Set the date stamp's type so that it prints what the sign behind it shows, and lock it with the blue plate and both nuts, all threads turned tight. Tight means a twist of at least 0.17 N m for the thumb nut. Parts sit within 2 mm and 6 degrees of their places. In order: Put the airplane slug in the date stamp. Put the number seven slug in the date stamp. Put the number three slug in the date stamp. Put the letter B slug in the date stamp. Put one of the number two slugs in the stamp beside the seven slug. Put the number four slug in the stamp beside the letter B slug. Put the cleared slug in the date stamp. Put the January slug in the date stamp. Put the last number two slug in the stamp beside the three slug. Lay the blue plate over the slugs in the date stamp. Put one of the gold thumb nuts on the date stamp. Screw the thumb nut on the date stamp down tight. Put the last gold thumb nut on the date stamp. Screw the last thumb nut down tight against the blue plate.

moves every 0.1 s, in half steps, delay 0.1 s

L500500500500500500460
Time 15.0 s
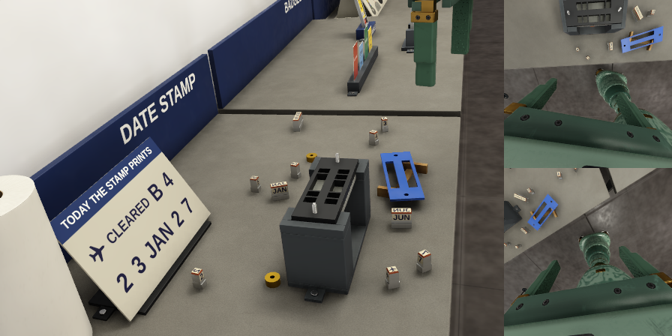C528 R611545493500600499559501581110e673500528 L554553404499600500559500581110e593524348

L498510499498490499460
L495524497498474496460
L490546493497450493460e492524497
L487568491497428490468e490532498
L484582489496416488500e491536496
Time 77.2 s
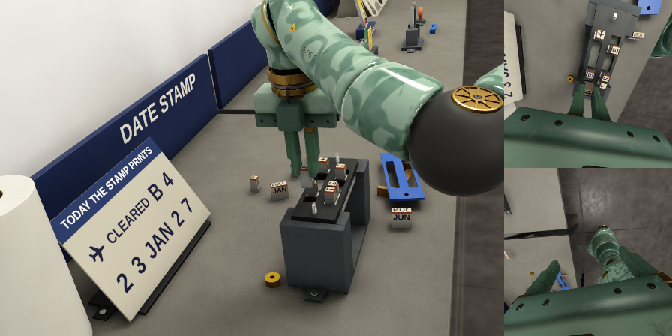C528 R638545535500600500598500481110e709504536 L509590414501600501594500466013e542552351

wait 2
L502508501497500500500
L503516502
L503520502
L503518500
L501514498
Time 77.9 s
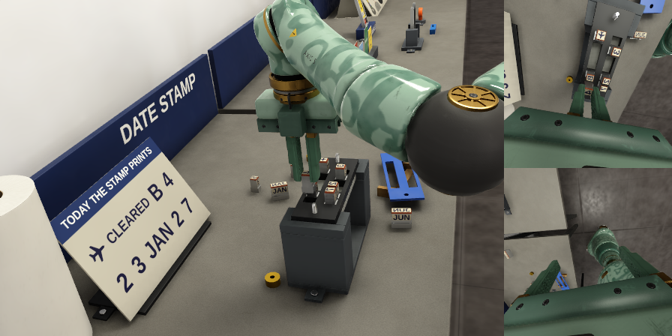C528 R638545535500600500598500481110e709504536 L509594415500600500594499466013e542552351

L501512498
L500512500
L500510500
L500510500
L501510498
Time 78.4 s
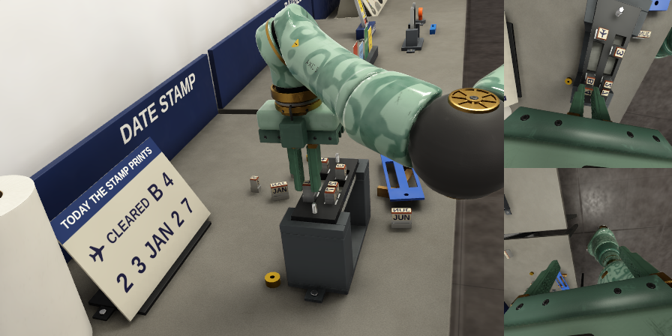C528 R638545535500600500598500481110e709504536 L509598415501600500594499466013e542553351

L501510498
L502508501
L502504501
hold
hold
L501502498500500500510
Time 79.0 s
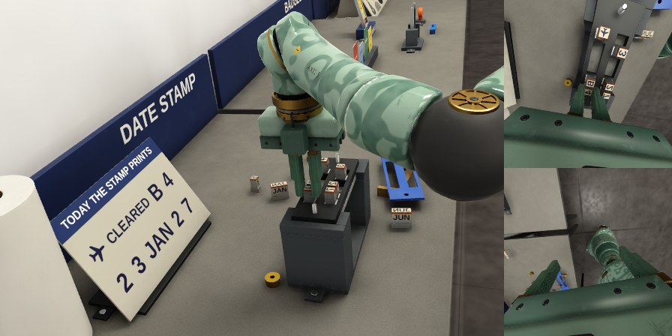C528 R638545535500600500598500481110e709504536 L509599415500600500594500466013e542553351

L501502498500500500505
hold
L500498500
L500486500
L502468501
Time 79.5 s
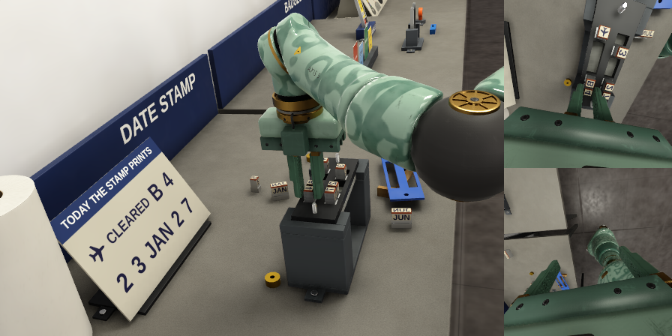C528 R638545535500600500598500481110e709504536 L509599415500600500594500466018e542553351

L505452513500506500508
L511440530500514500500
L521452554500526500500
L532484583500540500500
L539508601500548500500
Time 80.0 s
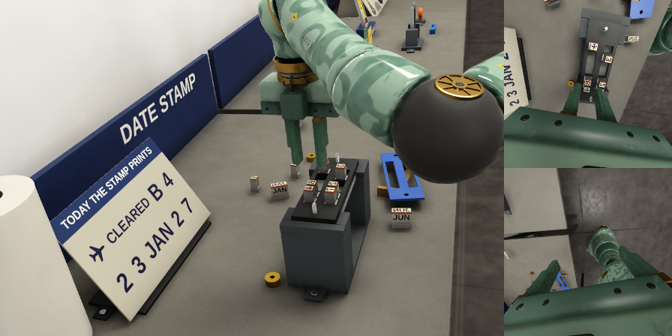C528 R638545535500600500598500481110e709504536 L514588426500600500586500449026e535549359

L541520605500550500500
L541526605501550498500
L539532601501550498500e459488586
L536546589502544501500e468490580
L529566574502536501500e478504573
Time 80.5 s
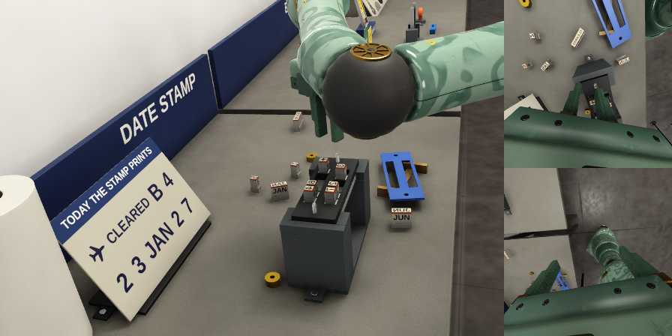C528 R638545535500600500598500481110e709503536 L524596453500600499555499416026e523546381

L524582563503530500500
L521592557503528500500
L517588546502524501500
L513572534502516501500
L509546519503510500500
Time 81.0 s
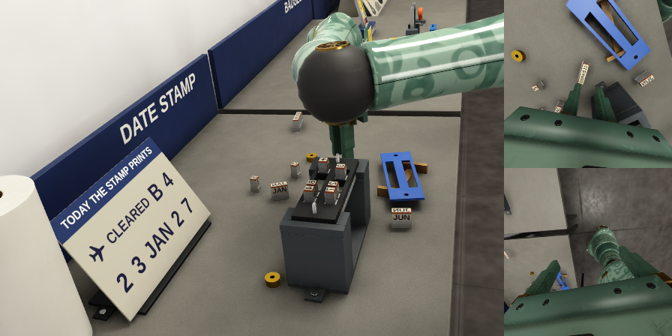C528 R638545535500600500598500481110e709504536 L529618468500600499534499406026e520553397

L503524507
L500510500502500501500
hold
hold
L498500499
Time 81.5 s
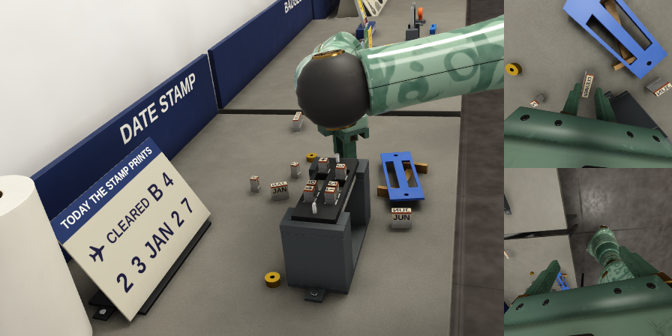C528 R638545535500600500598500481110e709504536 L530621469500600500532500405026e520554398

hold
hold
hold
L500514500
L500528500
L500528500
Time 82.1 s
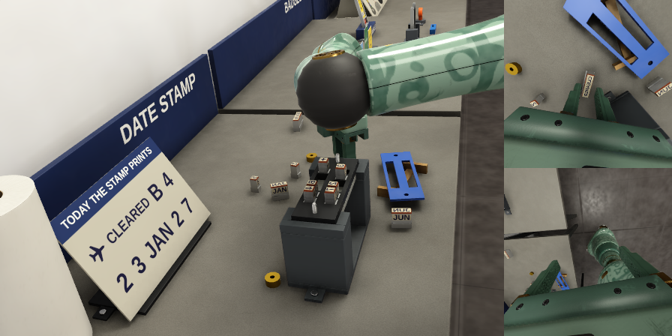C528 R638545535500600500598500481110e709504536 L529623468500600500532500405026e520555398

L500518500
L501510498
L501506498502500501481
hold
hold
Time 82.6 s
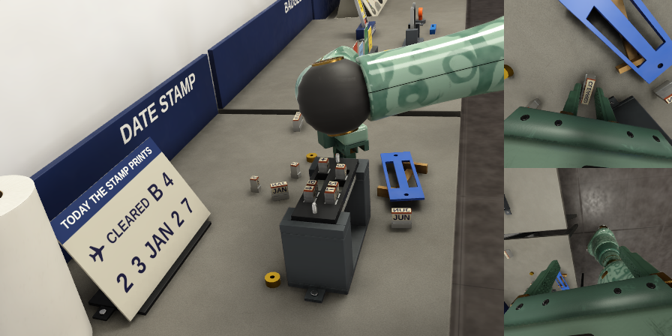C528 R638545535500600500598500481110e709504536 L529627468500600501532501405013e520556398

hold
L500496500
L500480497500498500500
L499458492500496500500
L494430484500490500500
L491408474498484499500
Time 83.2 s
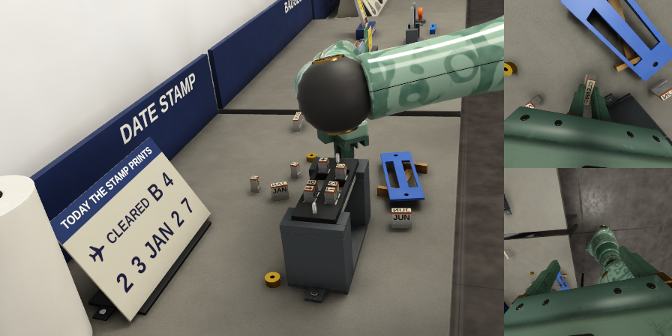C528 R638545535500600500598500481110e709504536 L529621467500600501534501406013e520553395

L489396468498480499500
L486394464498476499500
L482398456498472499500
L479408443498464499500
L471436423500452500500
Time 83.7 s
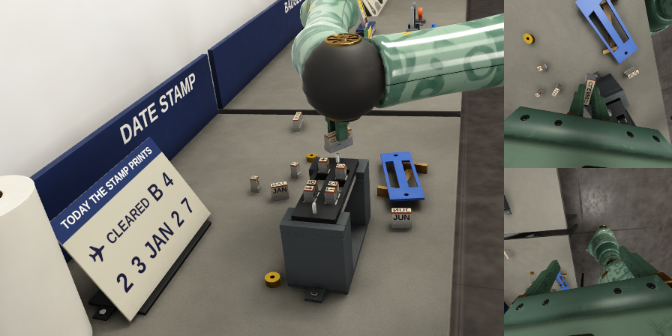C528 R638545535500600500598500481110e709504536 L525594457500600501554500416013e523545383

L463464406500440500500
L462484398498436499500
L462494400498438499500
L472506422498450499500
L481514447497466500500
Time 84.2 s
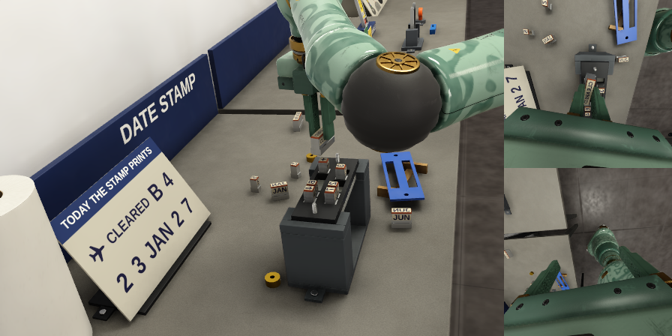C528 R638545535500600500598500481110e709504536 L515588431501600501591500459013e533549362

L490514473497482500500
L496510492
L498506499
L500504500
hold
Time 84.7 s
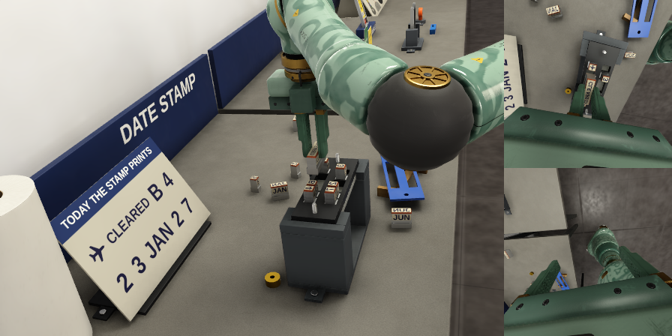C528 R638545535500600500598500481110e709504536 L514590428500600500594500466013e534549359

hold
hold
Re500500500 L501508498e502510497
L502516497502500501500
L502518497
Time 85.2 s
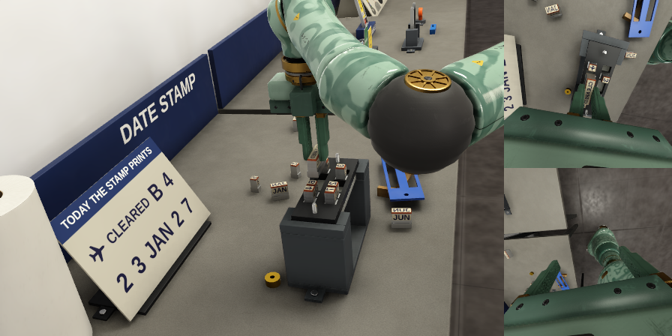C528 R638545535500600500598500481110e709504536 L514592427500600501594500466013e535551359

L501518498
L500516500
L502514501
L503512500
L501508498
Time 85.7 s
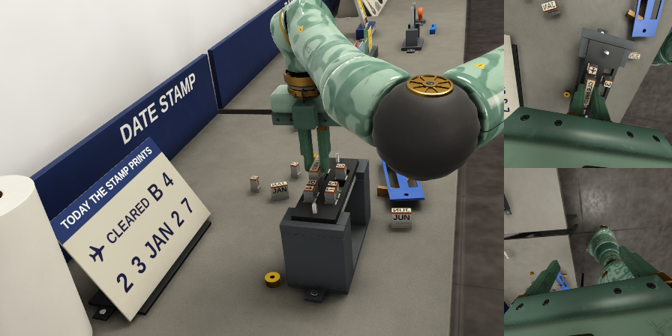C528 R638545535500600500598500481110e709504536 L514597427500600501594500466013e535551358

L500508500
L500510500
L500510500
L501508498
hold
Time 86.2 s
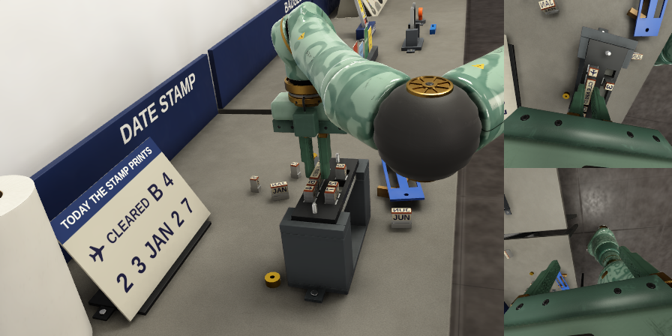C528 R638545535500600500598500481110e709504536 L514599427500600501594500466013e536551358

hold
L500502500500500500510
L500502500500500500505
hold
hold
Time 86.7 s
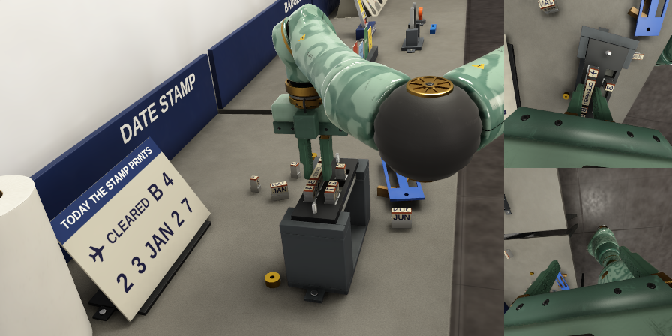C528 R638545535500600500598500481110e709504536 L514600427500600501594501466018e536551358

L501494498
L502478501
L500460503500502500508
L494448513500510500500
L489450526500522500500
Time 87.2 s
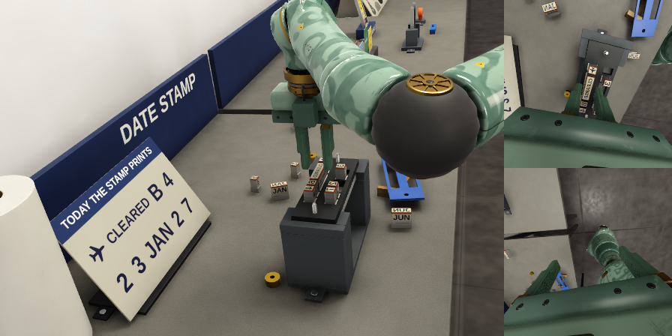C528 R638545535500600500598500481110e709504536 L513591429500600501592501461026e534550359

L481484548500538500500
L472522568498554499500
L467550582498564499500
L465564585500566500500
L466572584502566501500
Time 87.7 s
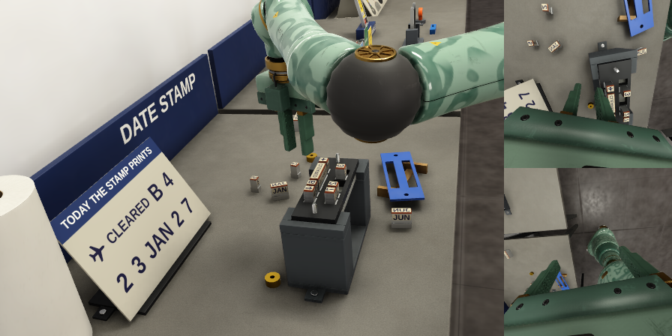C528 R638545535500600500598500481110e709504536 L506598447501600499565499424026e525547377

L466576579503566502500
L469576576503562502500e480510581
L469574571502558501500
L477560554500544503500
L485544536500530503500
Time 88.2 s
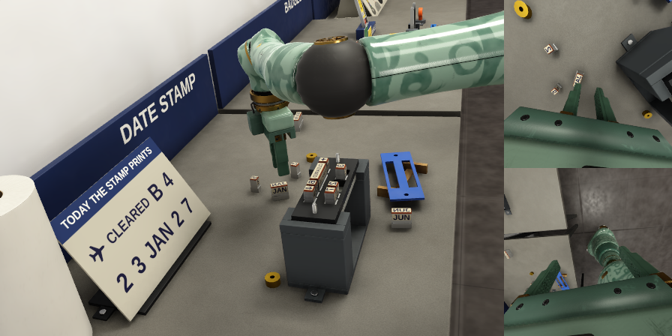C528 R638545535500600500598500481110e709503536 L498618467501600499514499401026e520551398

L493526517503516502500
L498512503
L498504499
hold
L501502498
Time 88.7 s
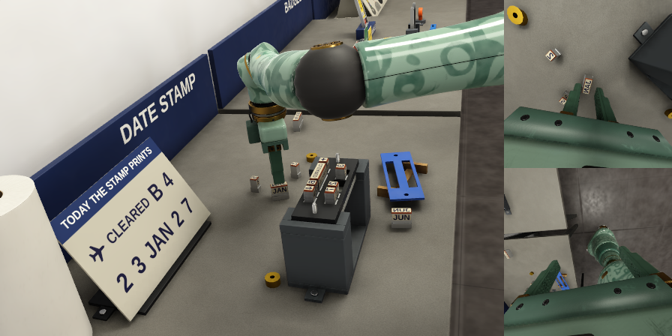C528 R638545535500600500598500481110e709503536 L497621468500600500509500400026e519552401

hold
hold
L500498500
L500500500
L502514501
L502526501
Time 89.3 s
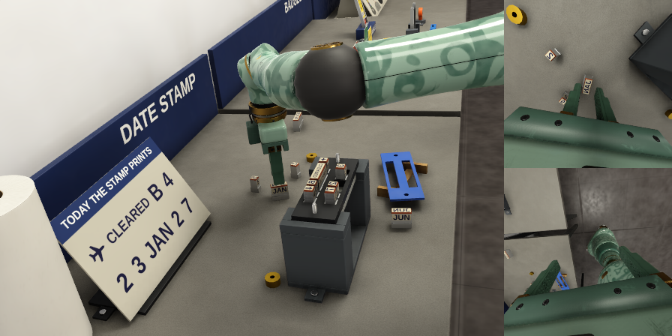C528 R638545535500600500598500481110e709503536 L497623468500600500510500400026e520553401

L500526500
L500518500
L500510500
L500504500500500500481
hold
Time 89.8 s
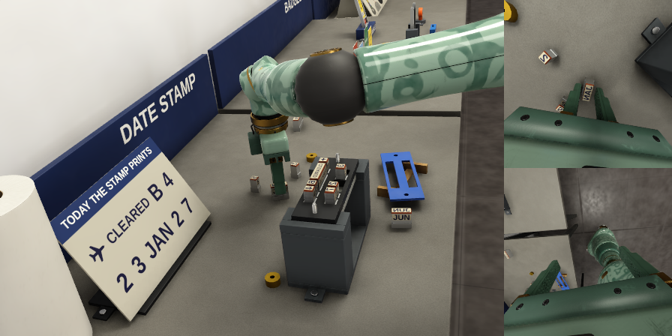C528 R638545535500600500598500481110e709503536 L497627469500600500509500400017e520555402

hold
hold
L501496498500498500500
L505480493500494500500
L509460484500490500500
L517436468500480500500
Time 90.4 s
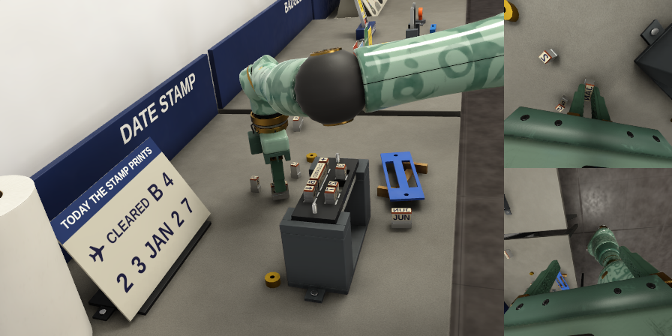C528 R638545535500600500598500481110e709503536 L498623467500600500514500401013e520553399

L526418452500468500500
L530410443498460499500
L533408440498458499500
L535410436498456499500
L535414432498452499500
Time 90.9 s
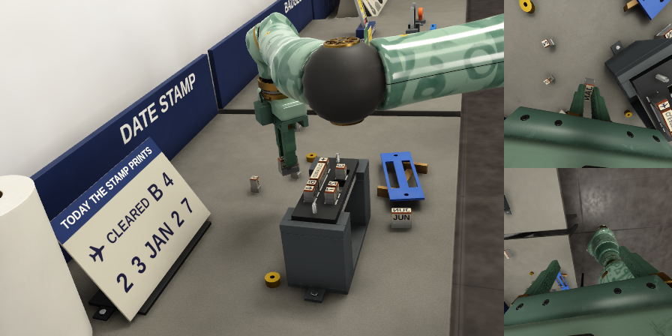C528 R638545535500600500598500481110e709503536 L504602454499600501544501410013e523547381

L540432423500446497500
L545452412500440497500
L549470405500434497500
L547486408498434499500e551526424
L539500427497448498500e544526441
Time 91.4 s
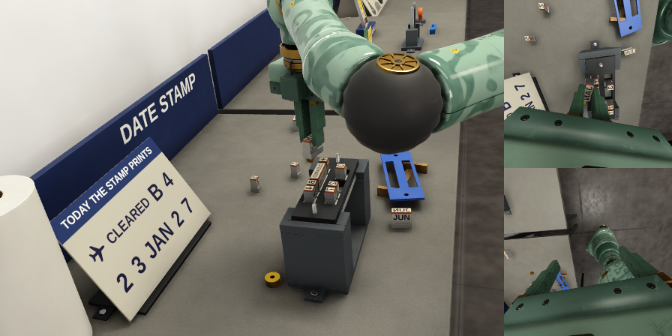C528 R638545535500600500598500481110e709504536 L516588432499600502584502446013e534550360

L527508451498466496500e532520461
L516510474498482499500
L504510491
L501506498500498500500
L500504500
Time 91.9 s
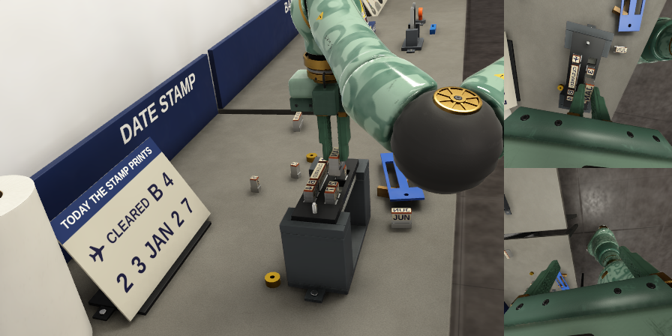C528 R638545535500600500598500481110e709504536 L521590423500600501594501466013e539553354

hold
hold
hold
L500508500498500499500
L498516499
